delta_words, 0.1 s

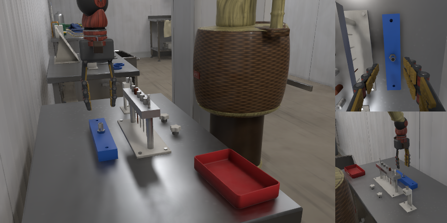R -201 260 873, -1 100 -1, -95 -1 -32, 57. Camera 389, -1 32 95, 100 2 0

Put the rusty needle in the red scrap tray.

R right 10 up 51 away 7 tipaway 0 close 29
